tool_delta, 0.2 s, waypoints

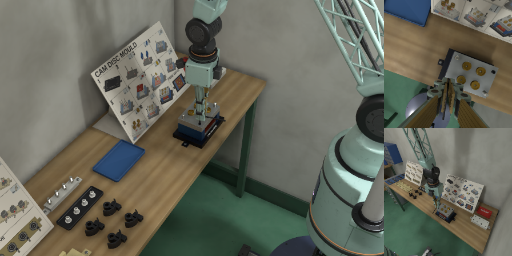R 42 987 1139, 0 100 0, 30 0 95, 4. Camera 1122, 1 68 73, 100 -1 0

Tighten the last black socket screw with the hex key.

R500501504500500500496
